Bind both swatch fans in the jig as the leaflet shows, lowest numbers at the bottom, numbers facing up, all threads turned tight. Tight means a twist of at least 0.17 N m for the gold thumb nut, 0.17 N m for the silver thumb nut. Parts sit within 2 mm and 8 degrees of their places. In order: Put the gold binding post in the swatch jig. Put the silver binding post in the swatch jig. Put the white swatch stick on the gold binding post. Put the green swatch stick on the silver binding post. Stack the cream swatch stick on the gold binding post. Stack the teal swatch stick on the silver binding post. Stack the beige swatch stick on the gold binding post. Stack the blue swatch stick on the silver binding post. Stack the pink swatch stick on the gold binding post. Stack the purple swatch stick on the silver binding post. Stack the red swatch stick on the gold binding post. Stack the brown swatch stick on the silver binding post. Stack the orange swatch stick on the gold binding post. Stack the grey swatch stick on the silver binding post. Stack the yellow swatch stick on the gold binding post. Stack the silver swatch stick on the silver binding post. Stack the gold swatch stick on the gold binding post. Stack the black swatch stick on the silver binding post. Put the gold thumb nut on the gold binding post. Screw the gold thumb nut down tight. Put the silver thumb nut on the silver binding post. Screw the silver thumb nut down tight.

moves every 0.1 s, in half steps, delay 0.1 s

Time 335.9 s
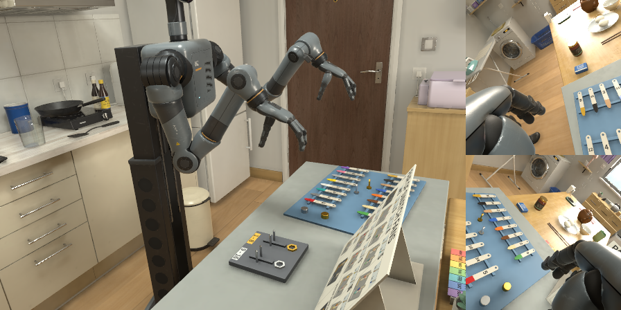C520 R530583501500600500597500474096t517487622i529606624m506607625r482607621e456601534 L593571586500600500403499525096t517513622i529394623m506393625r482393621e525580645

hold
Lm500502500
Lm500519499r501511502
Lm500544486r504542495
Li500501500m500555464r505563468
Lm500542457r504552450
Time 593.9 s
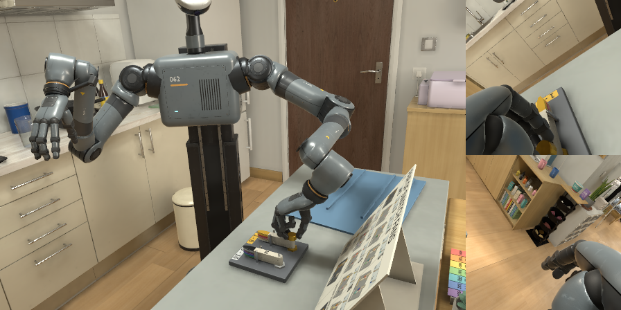C520 R383566478500600500490500401096t517487622i529606623m506607625r482607621e365591551 L530633457500600500593500462014t517469623i525439624m506437624r486457556e577570527

Lt501480493
Li499510497m500511495
hold
L500500500t501485496i500507498m500508497
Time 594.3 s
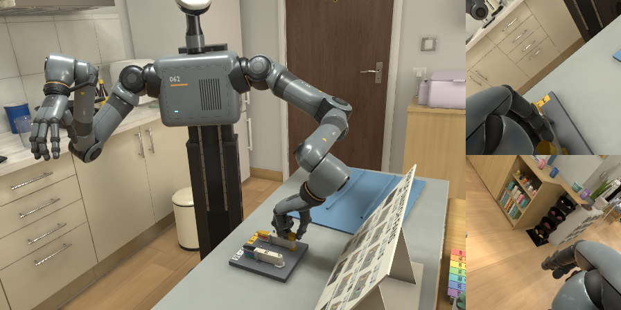C520 R383566478500600500490500401096t517487622i529606623m506607625r482607621e365591551 L530633457500600500584500446014t516469623i525440624m506437624r486457556e574571523

Lt500495499i500502499m500503499
L501500498500494500500t500501500i500499500m500499500
L503498499500458500500t500501500i500498500
L504498501500420500500t500501500i500498500m500498500
L505498506500402500500t500502500i500498500m500498500e555484578
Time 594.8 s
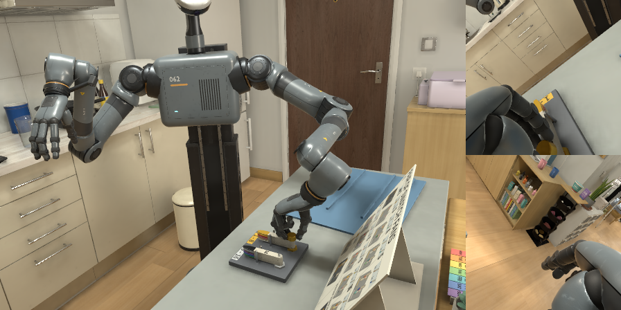C520 R383566478500600500490500401096t517487622i529606623m506607625r482607621e365591551 L530632456500600500587500451017t516471623i525438624m506436624r486457556e576571525

L502498507500398500500t500505500i501494500m500495500r500501502
L498500506499400502500i501494500m500495500r500501505
L497500503497402501500t501503500r500503506
L495500503497404501500i500497500m500499500r500502506e518508569
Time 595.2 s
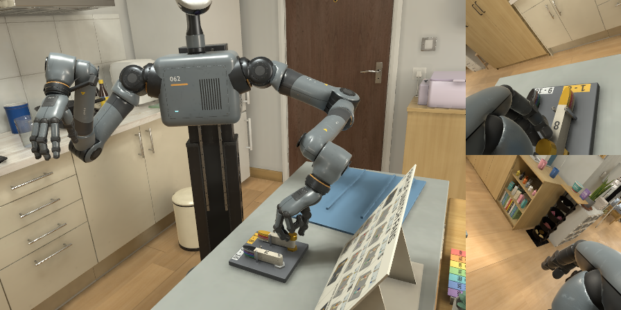C520 R383566478500600500490500401096t517487622i529606623m506607625r482607621e366591551 L531632457501600501598499520025t516474623i525434624m506432625r487458557e586567541

L495498503497406501500r500501505e500540565
L495498503497406501500r500500504
L496498501497402501500
L496500501498398499500
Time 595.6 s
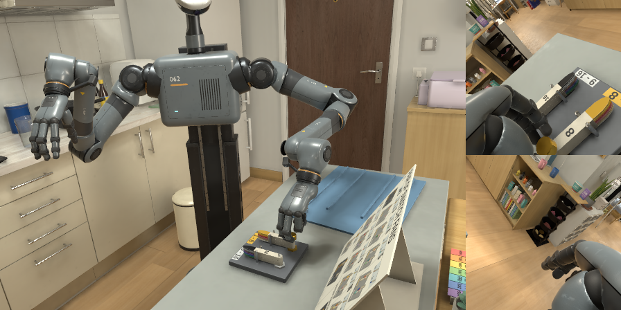C520 R383566478500600500490500401096t517487622i529606623m506607625r482607621e365591551 L530632458500600501555499584030t517476623i526430624m506429625r487460565e587573554

L494500498498396499500
L495500496498396499500
L497500497498396499500
L497500497501398498500
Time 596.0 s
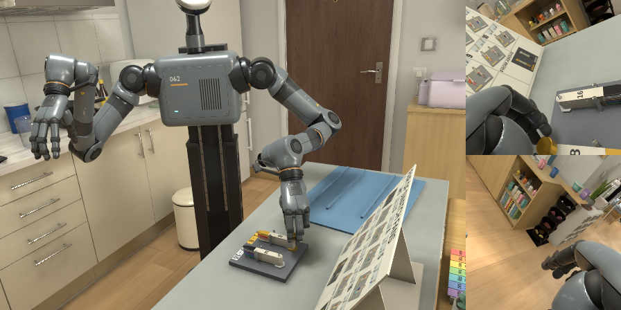C520 R383566478500600500490500401096t517487622i529606623m506607625r482607621e365591551 L529632458499600500483500598030t517476623i526430624m506430625r487460566e574592558

L497498497501398498500
L497498495501396498500
L499500496501400498500e405528436
L498500499501428498500
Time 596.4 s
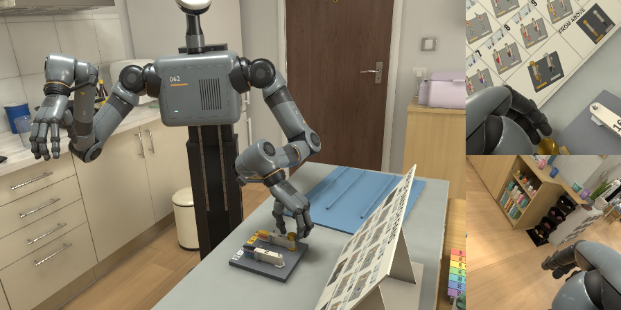C520 R383566478500600500490500401096t517487622i529606623m506607625r482607621e365591551 L529632457499600500426499567030t517476623i526430624m506430625r487460566e554604548

L497498501501468498500
hold
hold
L501500498m500501500
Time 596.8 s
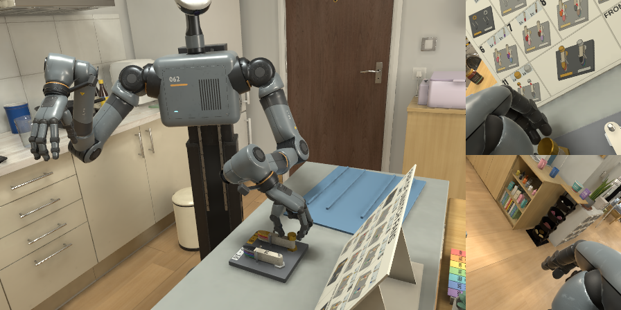C520 R383566478500600500490500401096t517487622i529606623m506607625r482607621e365591551 L529632457500600500405500530030t517476623i526430624m506430625r487460566e545606542

L502500494t500496500i500504500m500505500
hold
Lm500505500
L502502501t500497500i500504500m500505500
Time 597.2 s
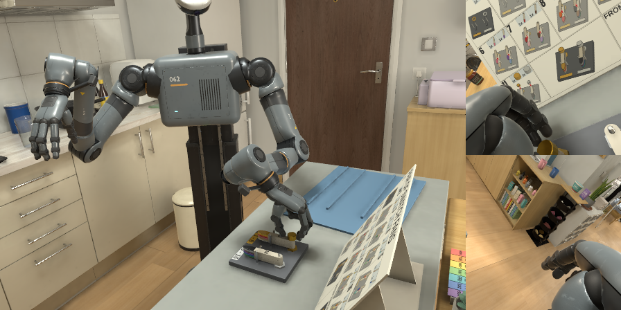C520 R383566477500600500490500401096t517487622i529606623m506607625r482607621e365591551 L529632456500600500405500531024t517474623i525432624m506433625r487460566e545606542

L501502503500506500500
L499502502500530500500t500498501i500504501
L497502501500554500500t500496499i500501499m500503498
L499502504500566500500t501483495i500507498m500509496r500499498e568480538
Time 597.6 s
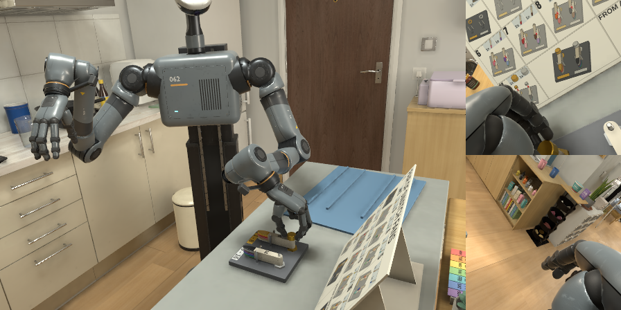C520 R383566478500600500490500401096t517487622i529606623m506607625r482607621e365591551 L529632456500600500408500539019t517472623i525436625m506437625r487460566e548606543

L501500504500570500500t503471488i499512495m500514493r500500497
L501500503500572500500t503471488i499513495
L501500503500570500500i499515495m500516493r500500497
L499498502499570502500t502473489r500500497
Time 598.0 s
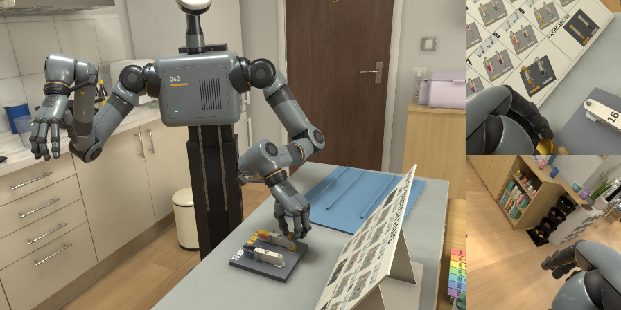C520 R383566478500600500490500401096t517487622i529606623m506607625r482607621e366591551 L529633457501600500439500579014t518468622i525437624m506438624r487460564e562601552

L497498501499570502500t502474489
L499498502499570502500t501476491i499513496m500515494r500500497e560450521
L499500502500570500500t501479492i499512496m500513495
L499500502500570500500t500482494i499510497m500511496r500499497
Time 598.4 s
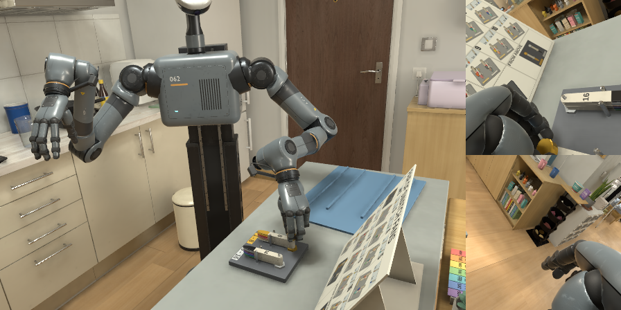C520 R383566478500600500490500401096t517487622i529606623m506607625r482607621e366591551 L529633457501600500481500598014t518468622i525437624m506438624r487460561e574592557

L499500502499570502500t500484495i499509497m500510496
L501500503499568502500t500486496i499508498
L502500501502568501500t500487496i499507498m500509497r500499499
L502500501502570501500t501487496m500508497
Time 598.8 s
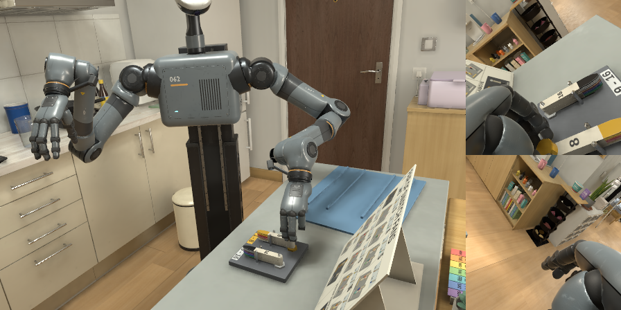C520 R383566478500600500490500401096t517487622i529606623m506607625r482607621e365591551 L529633457501600499538500592015t517469623i525437624m506438625r487459558e585579557

L504502501502570501500i500506498r500499499
L504502501502568501500r500499499
L504500501502568501500t501485495i499507497m500509496
L502500501502570501500t501484495i499508498m500510496
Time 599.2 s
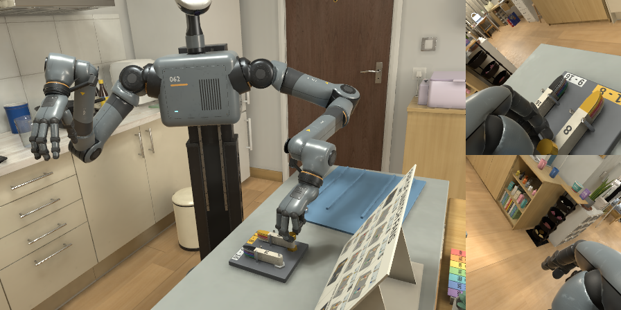C520 R383566478500600500490500401096t517487622i529606623m506607625r482607621e365591551 L529633457501600500575499566015t517469623i525437624m506438625r487458557e589566548

L500500500502570501500t501483494i499509497
L502500501500570500500t501480493i499510497m500511495
L502500501500572500500
L500500500502570501500t501481494
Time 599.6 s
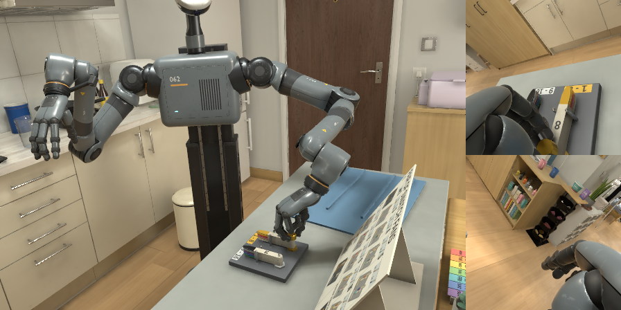C520 R383566478500600500490500401096t517487622i529606623m506607625r482607621e365591551 L530633457500600500599500514014t517469623i525437624m506438625r486457556e585568538

L501500498502570501500i499509497
L501500498501570498500
L503498499501564498500t501483494
L502498501501540498500i499508498m500510496
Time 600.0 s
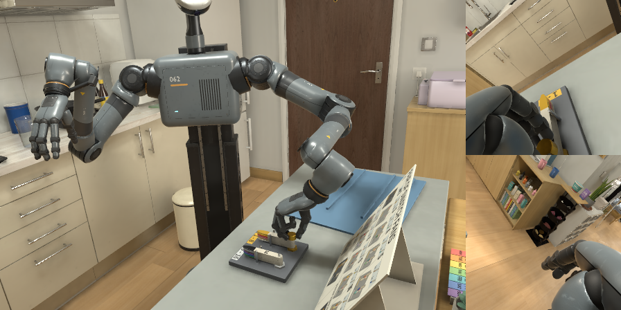C520 R383566478500600500490500401096t517487622i529606623m506607625r482607621e365591551 L530633457500600500592500462014t517469623i525437624m506438624r486457556e577570527

L500500500500514500500t500487496i500507498m500509497
Lt500490497i500505498m500507497
hold
Lm500507497
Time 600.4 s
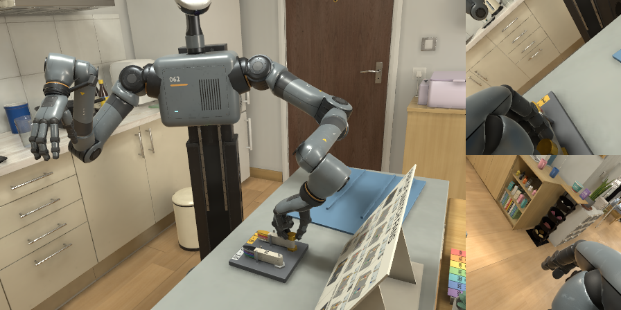C520 R383566478500600500490500401096t517487622i529606623m506607625r482607621e365591551 L530633457500600500584500446015t517469623i525437624m506438625r486457556e574570523

Lt500488497
Lt500490497i500504499m500506498
L502498501t500497499i500501500m500502499
L501498498500494500500t500501500i500499500m500499500
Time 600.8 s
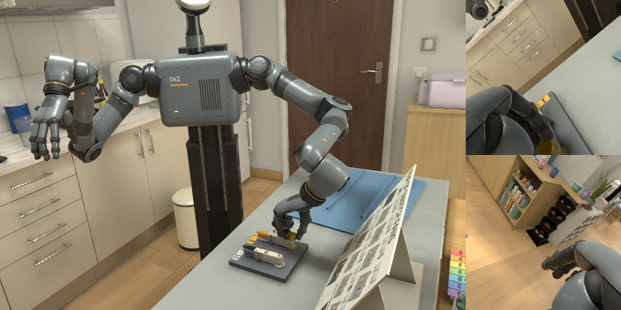C520 R383566478500600500490500401096t517487622i529606623m506607625r482607621e365591551 L530633457500600500584500446015t517470623i525437624m506438624r486457556e574570523

L500498500500458500500t500501500i500499500m500499500
L501498503500420500500t500502500i500498500m500498500
L505498506498402499500t500502500i500497500m500498500
L503498505498398499500t500504500i500495500m500494500r500501502e552478581
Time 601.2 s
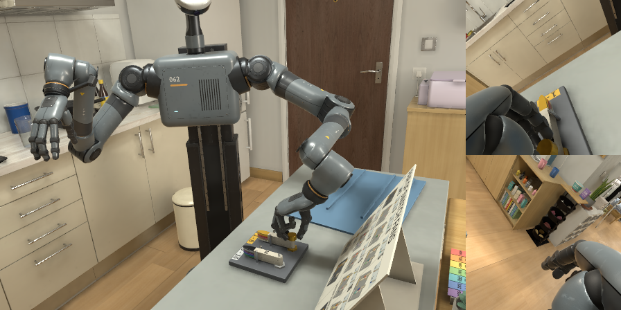C520 R383566477500600500490500401096t517487622i529606623m506607625r482607621e365591551 L530633457500600500596500473019t517472623i525435624m506436625r486457556e579570529

L499498504499400502500t500504500m500493499r500501505
L497500501499402502500r500503506
L496500501497406501500m500498500r500502506e517506564
L493498502497408501500r500501505e501538563
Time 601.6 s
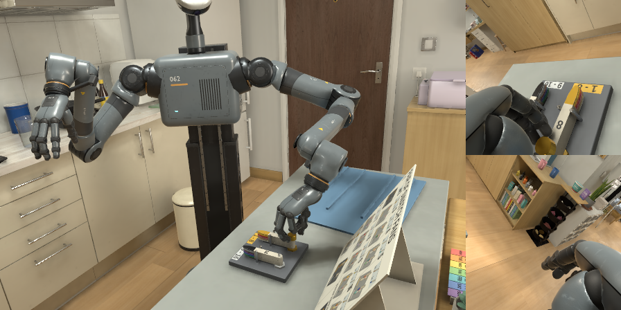C520 R383566478500600500490500401096t517487622i529606623m506607625r482607621e366591551 L531633458501600501589498546029t517476623i526431624m506429624r487459561e588565545

L493498502497404501500m500501501r500500504
L494498500497402501500m500501500
L496498499496400501500i500499501
L496498499496398499500
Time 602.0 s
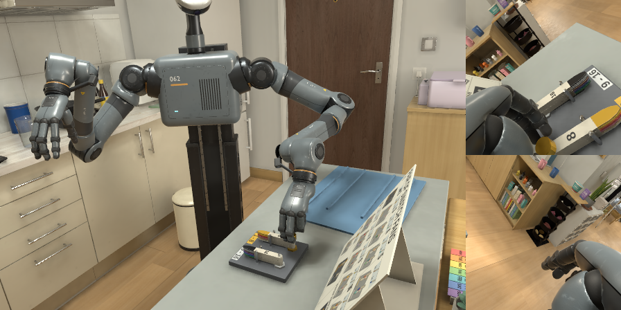C520 R383566478500600500490500401096t517487622i529606623m506607625r482607621e365591551 L529633458500600502538499592030t517476623i526430624m506429625r487460566e585577556

L497498497498396499500
L497498497498398499500
L497500497501396498500
L497500495501396498500
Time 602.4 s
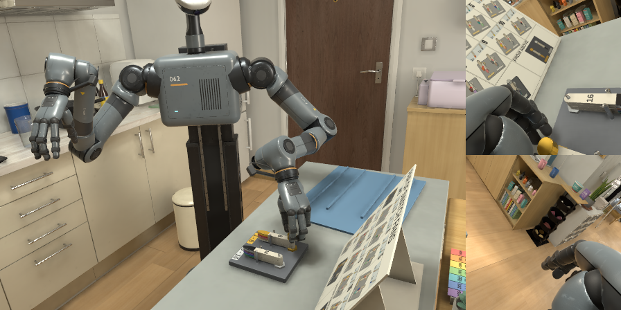C520 R383566478500600500490500401096t517487622i529606623m506607625r482607621e365591551 L529632457499600500465500594030t517476623i526429625m506430624r487460566e570596556

L497498495501400498500
L497498497501400498500e407528437
L499498497501428498500
L498498499501468498500
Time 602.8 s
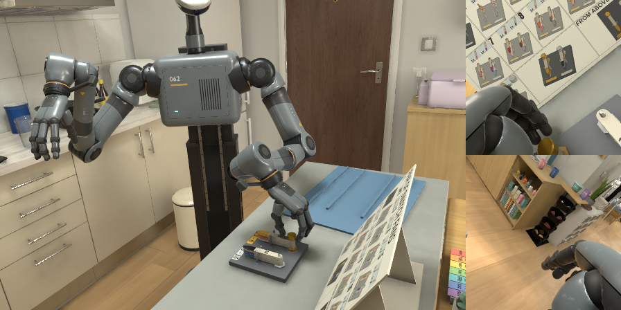C520 R383566478500600500490500401096t517487622i529606623m506607625r482607621e365591551 L529632457499600500410499544030t517476623i526429625m506430624r487460566e549605545

hold
hold
L501500498i500503499m500501500
L501500496t500496500i499507499m500505500
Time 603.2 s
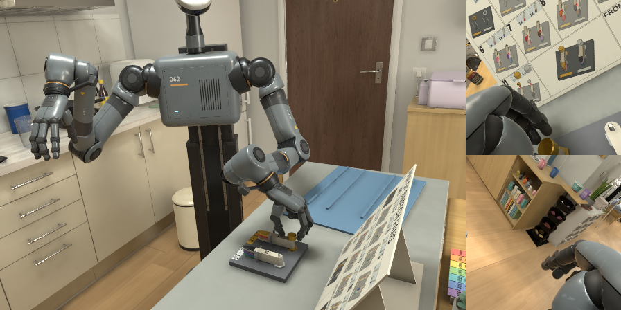C520 R383566478500600500490500401096t517487622i529606623m506607625r482607621e365591551 L529632457500600500405500531030t517476623i526429625m506430624r487460566e546606542

Li499506500
Lm500505500
Lt500497500i500503500m500505500
L500502500500504500500
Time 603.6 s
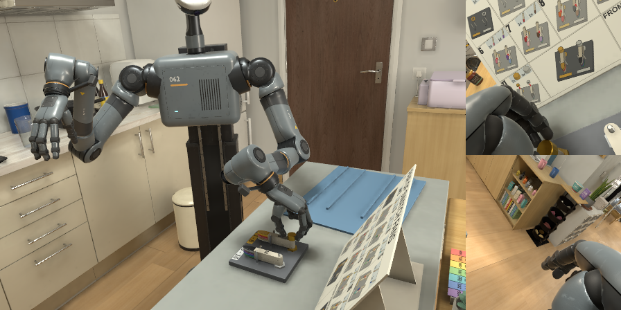C520 R383566478500600500490500401096t517487622i529606623m506607625r482607621e365591551 L529632456500600500405500531021t517473623i525435625m506434625r487460566e546606542

L500502500500526500500t500497501m500501500
L499502502500552500500t501489497i499506498m500506497r500500499
L501502504500562500500t502476491i499513495m500512494r500500497
L501500504500564500500t503470487i499516494m500515493e566478538
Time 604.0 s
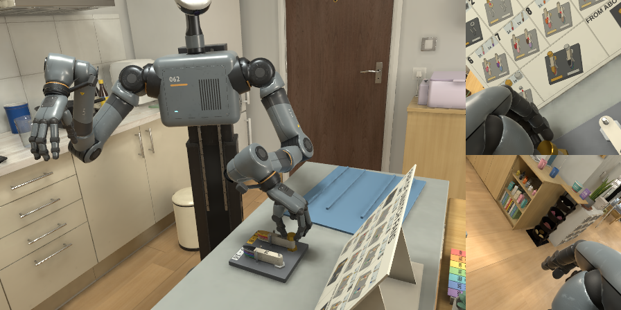C520 R383566477500600500490500401096t517487622i529606623m506607625r482607621e365591551 L529632456500600500413500549017t517471624i525437624m506437625r487460566e551605545

L499500502500566500500t502474489i499514495m500513494r500500497
L499500502500566500500i499515495m500514494r500500497
L499500502499566502500t502476490
L499500502499566502500t502477492m500513495r500500497
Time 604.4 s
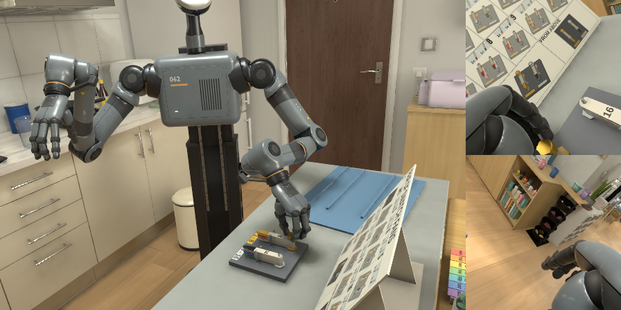C520 R383566478500600500490500401096t517487622i529606623m506607625r482607621e366591551 L529633457501600501446500584014t517468622i525438624m506437624r487460562e564600553

L499500502499566502500t502479493i499513496r500500497e557454524
L501500503500564500500t501481494i499512496m500511496
L501500503500564500500t501483495i499510497m500509497r500499498
L501500503499564502500t501485495i499509497m500508497
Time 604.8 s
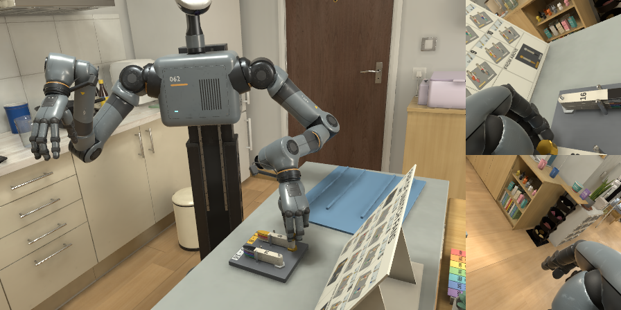C520 R383566478500600500490500401096t517487622i529606623m506607625r482607621e366591551 L529633457501600500492500600014t517469623i525438624m506438624r487460559e576590557

L501500503499566502500t501487496i499508497m500507497r500499499
L503500503500566500500t501489497i499507498m500506498r500499499
L504500501502564501500t501488497m500507498r500499499
L502500501502566501500t501485495i499509497m500508497r500499499
